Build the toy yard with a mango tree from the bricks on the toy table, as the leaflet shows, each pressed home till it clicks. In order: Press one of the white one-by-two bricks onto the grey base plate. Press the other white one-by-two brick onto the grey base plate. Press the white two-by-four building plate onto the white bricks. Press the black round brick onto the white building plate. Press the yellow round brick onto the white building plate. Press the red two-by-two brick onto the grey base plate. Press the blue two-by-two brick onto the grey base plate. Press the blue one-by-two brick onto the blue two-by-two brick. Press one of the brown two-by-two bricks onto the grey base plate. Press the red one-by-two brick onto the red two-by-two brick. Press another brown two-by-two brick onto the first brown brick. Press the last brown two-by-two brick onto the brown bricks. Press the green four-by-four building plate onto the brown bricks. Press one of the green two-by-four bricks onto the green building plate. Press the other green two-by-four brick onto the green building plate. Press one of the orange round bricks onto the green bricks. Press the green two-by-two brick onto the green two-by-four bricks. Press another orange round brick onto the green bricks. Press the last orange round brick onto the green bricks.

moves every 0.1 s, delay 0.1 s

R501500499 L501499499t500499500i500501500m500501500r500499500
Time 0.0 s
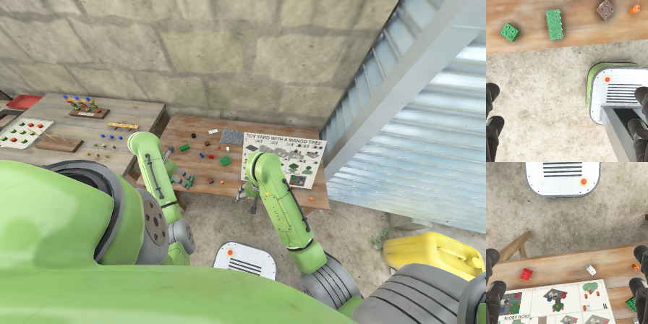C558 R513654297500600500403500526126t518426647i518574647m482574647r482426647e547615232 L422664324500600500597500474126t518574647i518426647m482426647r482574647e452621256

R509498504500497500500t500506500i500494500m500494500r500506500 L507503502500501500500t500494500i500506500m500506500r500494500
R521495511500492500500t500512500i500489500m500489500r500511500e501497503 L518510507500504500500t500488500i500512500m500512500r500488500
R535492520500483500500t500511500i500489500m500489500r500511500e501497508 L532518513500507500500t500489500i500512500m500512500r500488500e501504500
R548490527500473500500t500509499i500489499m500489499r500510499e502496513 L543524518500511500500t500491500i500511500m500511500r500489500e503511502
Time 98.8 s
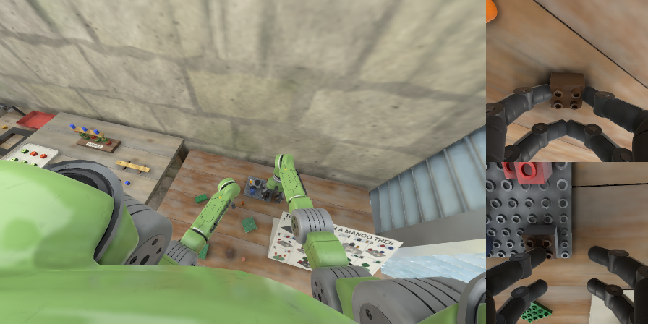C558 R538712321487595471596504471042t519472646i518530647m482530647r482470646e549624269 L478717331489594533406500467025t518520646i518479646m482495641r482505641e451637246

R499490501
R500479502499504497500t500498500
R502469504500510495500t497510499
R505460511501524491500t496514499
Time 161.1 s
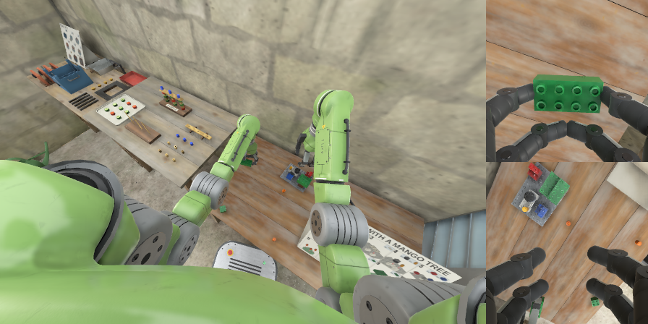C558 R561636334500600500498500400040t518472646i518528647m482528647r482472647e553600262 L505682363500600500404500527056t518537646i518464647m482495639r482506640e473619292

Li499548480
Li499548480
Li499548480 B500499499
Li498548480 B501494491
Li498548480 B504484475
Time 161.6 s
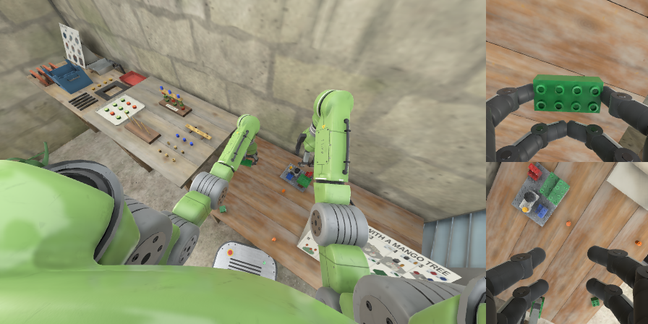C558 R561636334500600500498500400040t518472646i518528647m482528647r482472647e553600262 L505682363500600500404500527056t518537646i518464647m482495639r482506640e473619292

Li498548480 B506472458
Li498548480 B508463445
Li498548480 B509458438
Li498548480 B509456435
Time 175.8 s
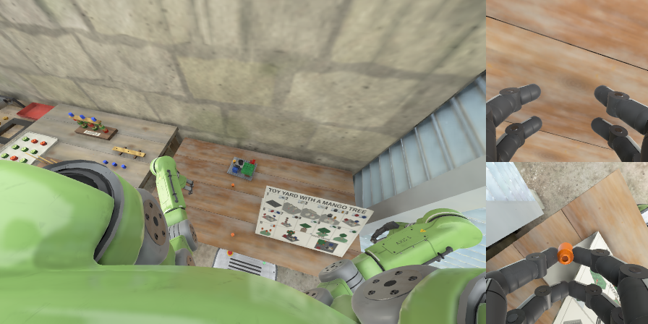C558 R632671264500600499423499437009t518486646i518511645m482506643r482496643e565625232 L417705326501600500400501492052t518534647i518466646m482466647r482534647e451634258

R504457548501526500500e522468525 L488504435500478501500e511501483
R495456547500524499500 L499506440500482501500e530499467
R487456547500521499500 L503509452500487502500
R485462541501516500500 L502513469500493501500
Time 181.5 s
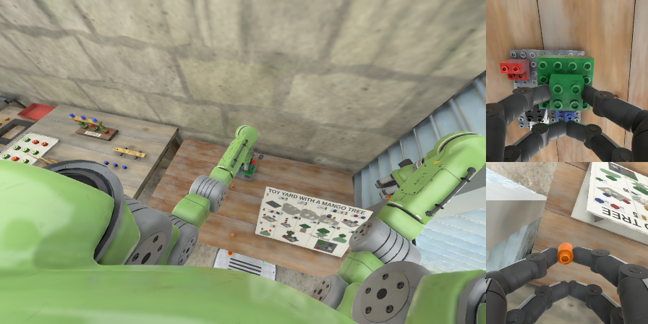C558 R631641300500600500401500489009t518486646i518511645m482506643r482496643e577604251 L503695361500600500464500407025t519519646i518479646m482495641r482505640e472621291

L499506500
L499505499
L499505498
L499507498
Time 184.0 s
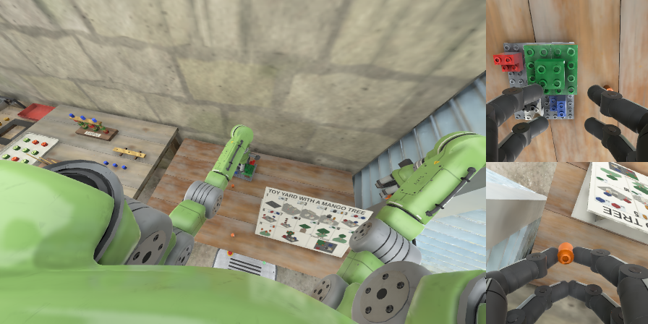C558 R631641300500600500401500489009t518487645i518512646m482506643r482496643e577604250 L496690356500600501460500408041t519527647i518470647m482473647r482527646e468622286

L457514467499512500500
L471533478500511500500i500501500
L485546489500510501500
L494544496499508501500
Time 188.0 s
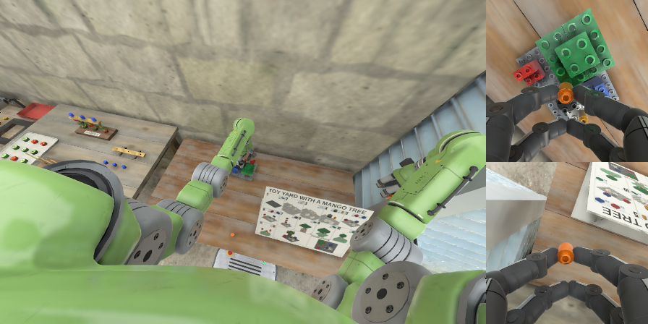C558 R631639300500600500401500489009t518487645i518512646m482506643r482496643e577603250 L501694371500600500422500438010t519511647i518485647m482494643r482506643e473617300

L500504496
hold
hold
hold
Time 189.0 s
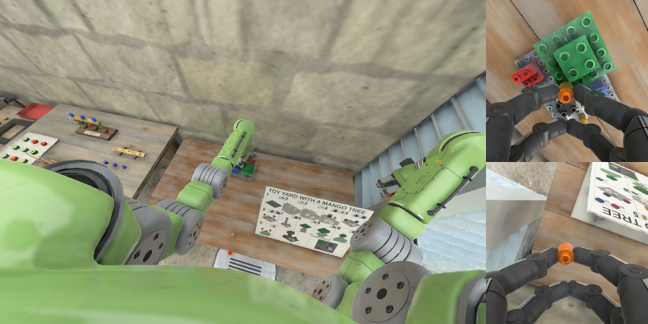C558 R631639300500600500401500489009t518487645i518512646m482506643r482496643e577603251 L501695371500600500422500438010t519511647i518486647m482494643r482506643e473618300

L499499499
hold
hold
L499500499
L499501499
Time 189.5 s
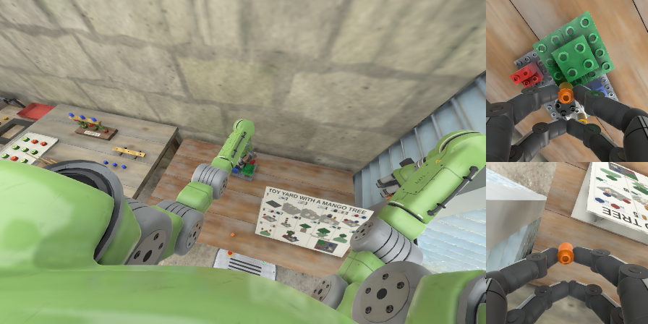C558 R631639300500600500401500489009t518487645i518512646m482506643r482496643e577603251 L501695370500600500422500438010t519511647i518486647m482494643r482506643e473618299

L499502499
hold
L499501499
hold
Lt500485493i500522490m500512494r500489494
Lt500483492i500526488m500515492r500485492
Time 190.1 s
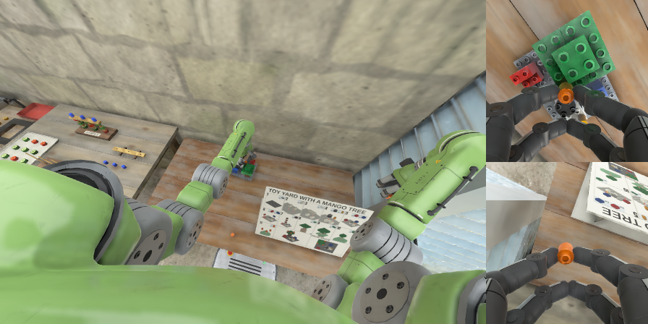C558 R631639300500600500401500489009t518487645i518512646m482506643r482496643e577603251 L501696371500600500422500438009t519511647i518486646m482495643r482505643e473618300

Lt500479489i500531483m500521488r500480488
L499503499t500476487i500534480m500524485r500477485
L499504499t500474485i500537477m500527483r500474483
L499503499t500473484i500538476m500528481r500472482
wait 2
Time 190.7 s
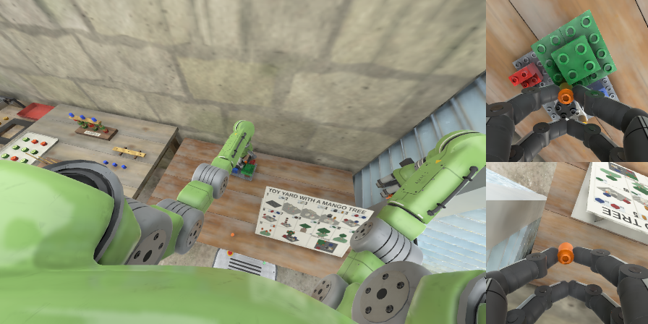C558 R631639300500600500401500489009t518487645i518512646m482506643r482496643e577603251 L501697371500600500422500438008t519511646i518486646m482495643r482505643e473618300

L499500499t500486493i500521490m500515492r500485492
L499499499t500501500i500501500m500501500r500499500
Li500499500m500499500r500501500
L499499499t500501500i500499500m500499500r500501500
Lt500501500i500499500m500499500r500501500
Lt500502500i500498500m500498500r500502500
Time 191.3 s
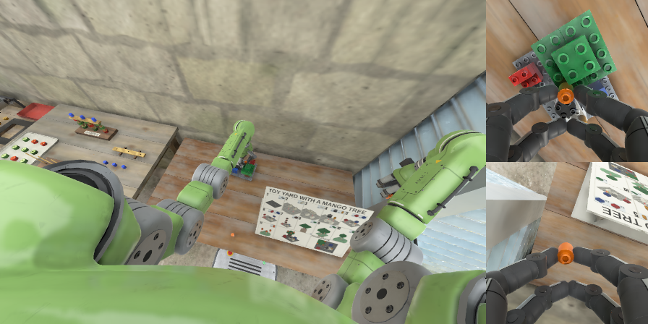C558 R631639300500600500401500489009t518487645i518512646m482506643r482496643e577603251 L501697370500600500422500438013t519513646i518484647m482493644r482507644e473618300

Lt500507500i500495500m500492501r500508501
Lt500506500i500494500m500490502r500509502
Li500497500m500491502r500509502
R497500500500499500500 L499496499m500493502r500506502
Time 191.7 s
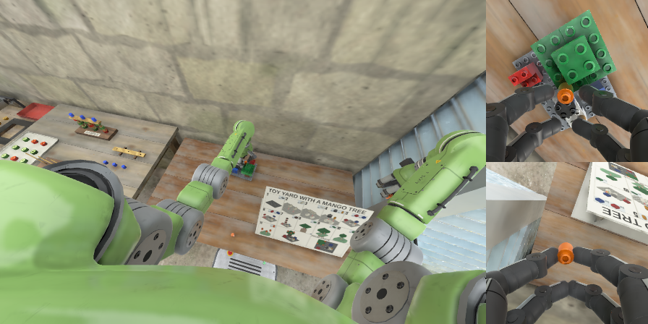C558 R631639300500600500401500489009t518487645i518512646m482506643r482496643e577603251 L501697370500600500422500438024t519519647i518479647m482486645r482514645e473618300

R484504504500497500500 L499483497t500506500i500495500m500490501r500510501
R469509510500493500500 L498470490t500507500m500491501r500509501
R453515516500488500500 L493471468i500495500m500493500r500508500
R441519521500483500500 L489480445m500496500r500504500
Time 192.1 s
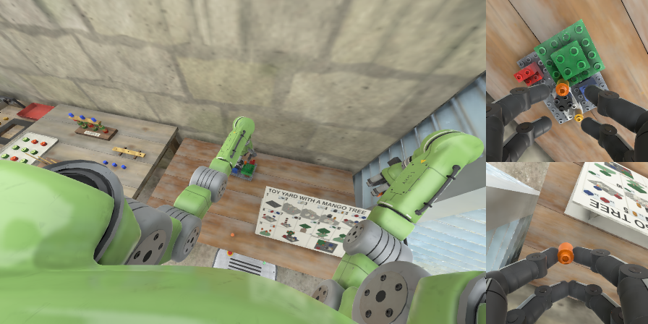C558 R622643303500600500402500482009t518487645i518512646m482506643r482496643e573605250 L500688367500600501422501438034t519525647i518475647m482476647r482524647e472617297

R436520522501479500500 L486496433e481518441
R435520522501476500500e476512497 L486510430e479518440
R436521523500474501500e479508498 L487518430499498501500e478515441
R437522524500473501500e482509502 L488519431499495502500e477508443
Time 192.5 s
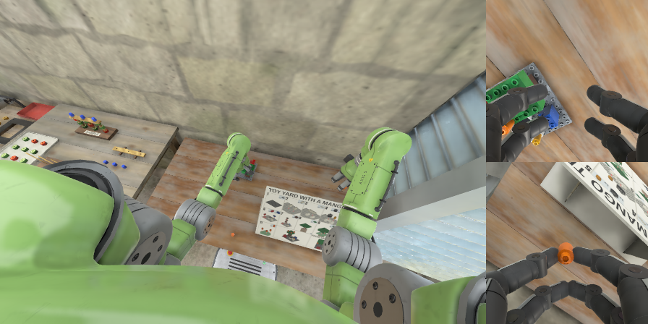C558 R595652314501600500413501451009t518487645i518512646m482506643r482496643e563612249 L495688340500600501422501438037t519527647i518473647m482473647r482527646e464625272

R438523524501471501500 L488520431498484505500e477503449
R437521524501470501500 L488520431499471509500e477498457
R437520524501470501500 L488520431501462513500
R437520524501470501500 L487519431503457515500
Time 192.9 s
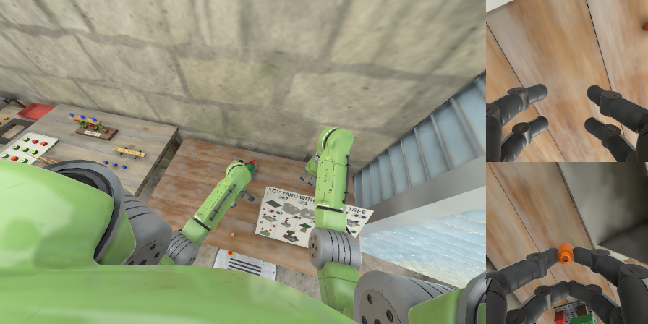C558 R568661325500600500442500419009t518487645i518512646m482506643r482496643e555616251 L489696310490599500445494417037t519527647i518473647m482473647r482527646e453626249

R437521524501470501500 L488520431505457515500
R437521524502470500500 L488521434506461514500
R437521524502470501500e489503510 L489521445505471511500e483498500
R437521524501472501500 L492519460504482507500
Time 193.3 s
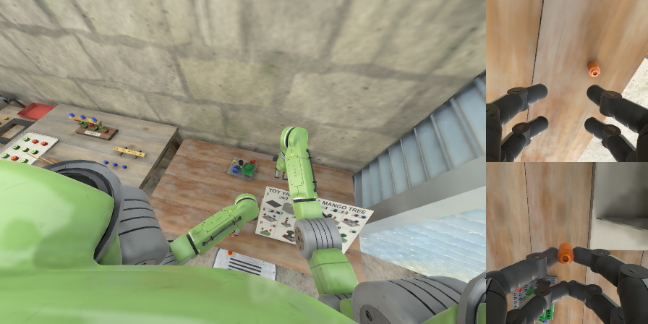C558 R541671336501600501484501401009t518487645i518512646m482506643r482496643e548619258 L484705282470595497503497400037t519527647i518473647m482473647r482527646e443622243

R438520524500474500500 L496517478502491503500
R438519525501476501500 L499514491
R438522524502478501500 L500509497
R441523523502481501500
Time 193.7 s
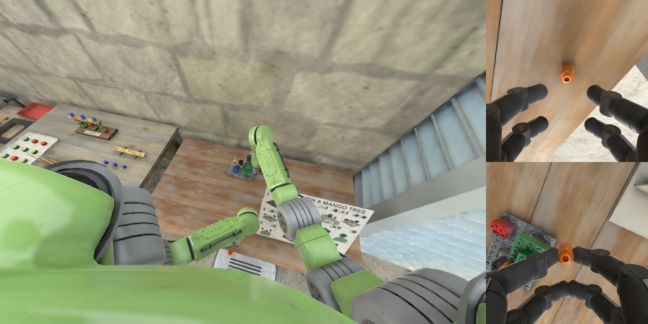C558 R514680346501600500522500402009t518487645i518512646m482506643r482496643e537616270 L482711274466594496514501401037t519527647i518473647m482473647r482527646e440623244

R454523517501486501500 Le500505500
R469522512501492501500
R485519506502496501500
R496514502
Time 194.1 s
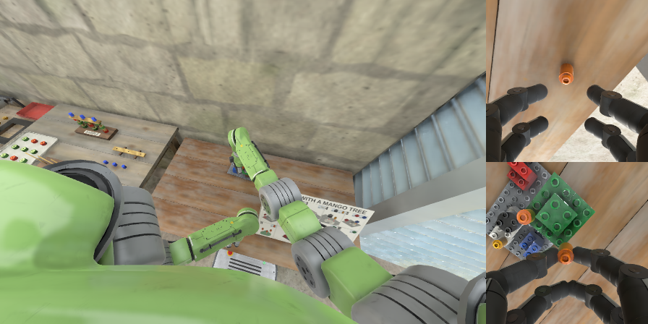C558 R496691353501600500539500408009t518487645i518512646m482506643r482496643e526611282 L482711273466594495514500401037t519527647i518473647m482473647r482527646e440624243

R502507500
hold
hold
hold
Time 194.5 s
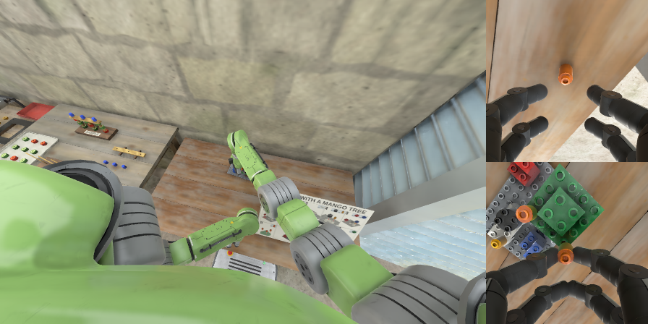C558 R495694353500600502540501408009t518487645i518512646m482506643r482496643e524611284 L482711274466594495514500401037t519527647i518473647m482473647r482527646e440624243

hold
hold
R502499500 L502499499
hold
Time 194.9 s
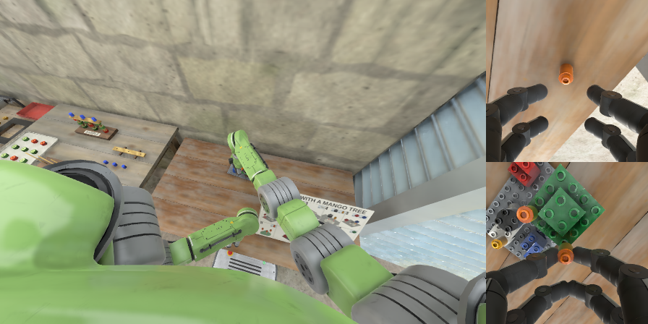C558 R495694353500600502540502408009t518487645i518512646m482506643r482496643e525611283 L482711274466594495514500401037t519527647i518473647m482473647r482527646e440624243

hold
hold
R502502500
R502505501
R502504501
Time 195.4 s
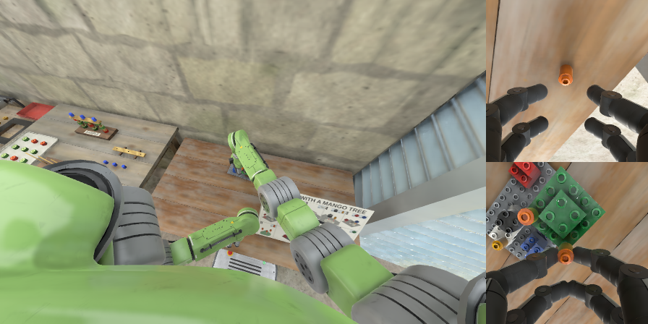C558 R496694354500600502540502408009t518487645i518512646m482506643r482496643e525611284 L483711274466594495514500401037t519527647i518473647m482473647r482527646e440624244

hold
L501500499
hold
hold
hold
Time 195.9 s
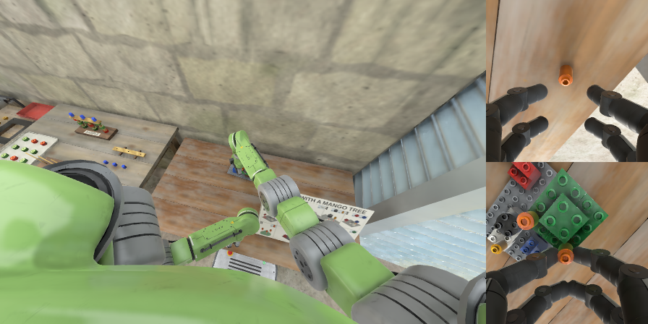C558 R496695354500600502540502408009t518487645i518512646m482506643r482496643e525611285 L483711274466594495514500401037t519527647i518473647m482473647r482527646e440624244

R500499499
hold
R500499499
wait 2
R500501499
R500502499
R500502499
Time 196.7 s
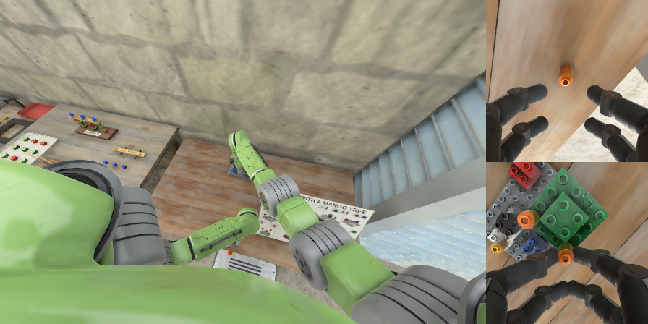C558 R496696354500600502540502408009t518487645i518512646m482506643r482496643e525611285 L483711274466594495514500401037t519527647i518473647m482473647r482527646e440624244

R501502498
hold
hold
R501503498
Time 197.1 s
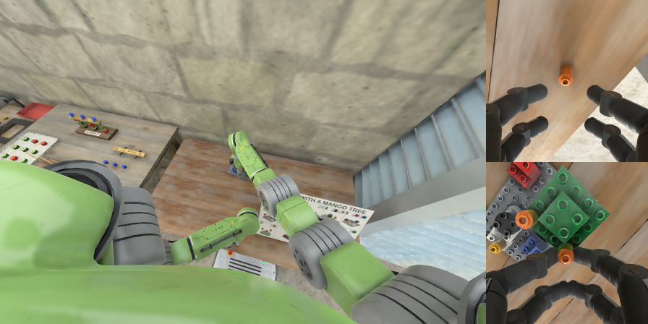C558 R496696355500600502540502408009t518487645i518512646m482506643r482496643e524611285 L483711274466594495514500401037t519527647i518473647m482473647r482527646e441624244

R502505498
R502504498
hold
hold
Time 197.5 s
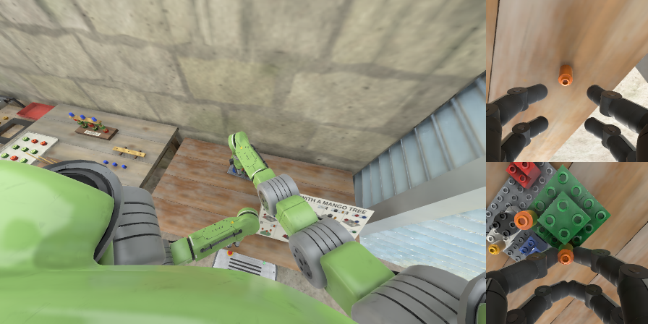C558 R496697355500600502540502408009t518487645i518512646m482506643r482496643e524611286 L483711274466594495514500401037t519527647i518473647m482473647r482527646e441624244

R501501498t500514494i500480491m500484492r500515492 L501508501t500494500i500506500m500505500r500495500
R501500498t500501500i500499500m500499500r500501500 L502516501t500489500i500512500m500511500r500489500
Rt500499500i500501500m500501500r500499500 L503514500t500488500i500513500m500512500r500488500
Rt500499500i500501500m500501500r500499500 L502508500500500500500t500490500i500511500m500512500r500488500
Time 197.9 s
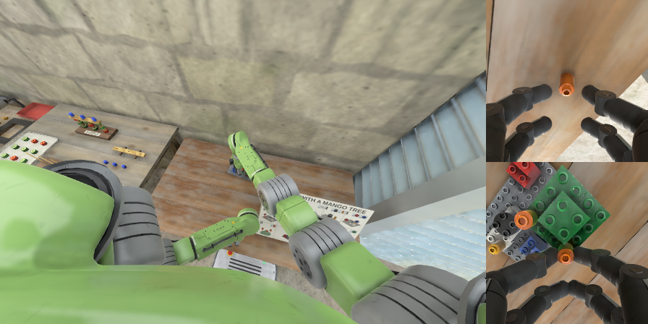C558 R496697355500600502540502408012t518486646i518513646m482507644r482495644e524610286 L483716274466594495514500401023t519519647i518480647m482479647r482521647e442625244

R501500498t500498499i500501499m500501499r500499499 Lt500493498i500510496m500510497r500490497
Rt500498500i500502500m500502500r500498500 Lt500484493i500523489m500522490r500478490
Rt500497500i500504500m500503500r500497500 Lt500476487i500534480m500531481r500469481
Rt500497500i500503500 Lt500478488i500530483m500523486r500477486
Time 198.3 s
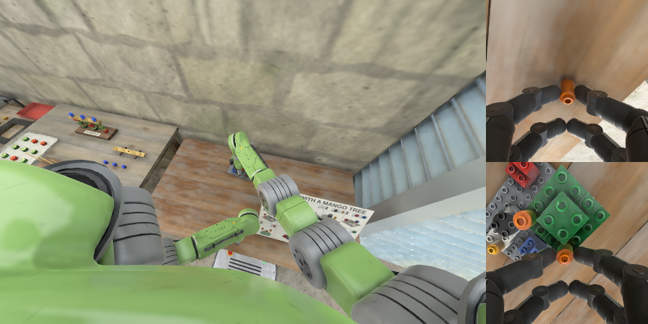C558 R496697354500600502540502408016t518483646i518515646m482509644r482493643e524611285 L483717274466594495514500401010t519513646i518487646m482494643r482506643e443626245

Rt500498500i500503500m500503500r500496500 Lt500479489i500530484m500520489r500480489
Ri500502500m500506501r500492501 Lt500480490i500528485m500519490r500482490
R502497499t500498501i500504501m500509502r500490503 Lt500477488i500532482m500522487r500478487
R507488499t500493501i500509501m500514502r500485503 Lt499474486i500536478m500526483r500474484
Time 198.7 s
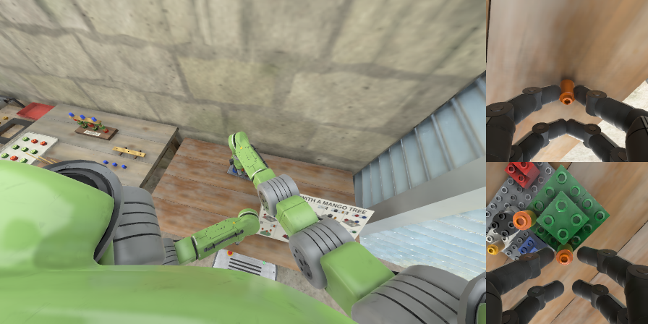C558 R496697354500600502540502408022t518481646i518518646m482514645r482487644e524611285 L483717274466594495514500401009t519512646i518487646m482495643r482505642e443626244

R515479500500502500500t500487501i500514501m500517502r500482502 Li500537478m500527483r500473483
R533479500500506500500t500483500i500518500m500519501r500480501 Li500537477
R551483500499509500500t500482500i500519500m500520500r500480500 L501497499
R560489500499512500500t500482500i500519500m500520500r500480500 L501484501500502500500
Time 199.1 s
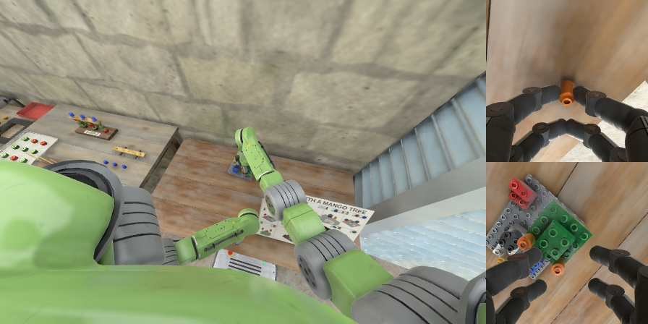C558 R503690355500600502536502407046t518469647i518530647m482530647r482470647e529613282 L483717274466594495514500401008t518512646i518487646m482495642r482505642e443626244

R562492500499514500500t500482500i500519500m500520500r500481500 L503471506499506499500
R561495500499515500500t500482500i500519500m500519500r500481500 L508464521496517496500
R560498501499515500500t500484500i500519500m500519500r500481500 L514463537494528493500
R558508501499514499500t500481499i500519499m500518499r500481499 L518471547494536491500
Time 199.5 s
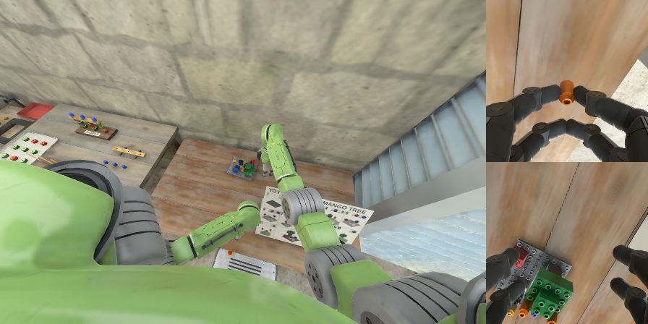C558 R532687355499600501514501401097t518443647i518556647m482556647r482444647e541616279 L486704281470595497496496400008t518512646i518487646m482495643r482505642e442623243

R552518500500512499500t500488500i500515499m500515499r500485499e512501502 L519482550494540491500e519512507
R533524499500508499500 L518488549496542492500
R513523500500505500500t500495500m500504500 L517490546498543492500
R502514500t500497499 L516491543499543492500
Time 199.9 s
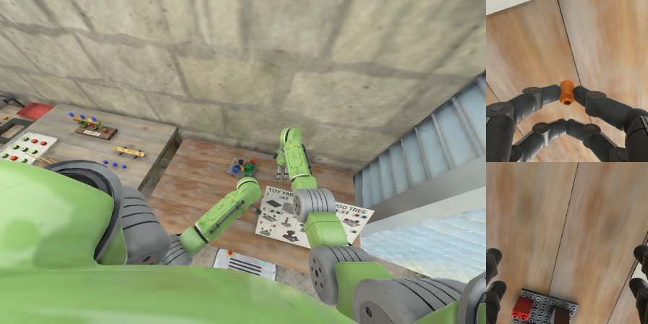C558 R550694355500600500498500400126t519428647i518574646m482574646r482426646e549616279 L494696303484599503440492420008t518512646i518487646m482495643r482505642e449626246

L515491543501544493500
Rt500501500 L515491542503544494500
L516491541504543495500
L516491542505543495500
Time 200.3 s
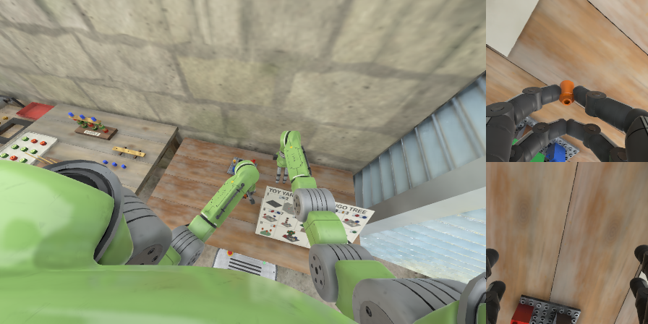C558 R551697355500600500497500400126t519426646i518574646m482574647r482426646e550617280 L502693322498600510404501473008t518512646i518487646m482495643r482505642e456629253

R501499499 L516491544507543496500
L517491546509543497500
L518490548510542497500t501474485i499537477
L520490552511541498500i499537477
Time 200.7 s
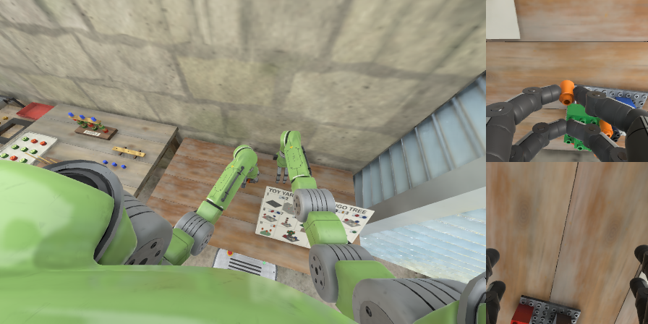C558 R551697355500600500497500400126t519426647i518574646m482574647r482426646e550617279 L508690339511598515405506529008t518512646i518487646m482495643r482505642e462631263

L520493554511537499500i499537478
L517500545509527499500i499537478
L513507532507516499500i499537478
L507511515504508500500i499537477
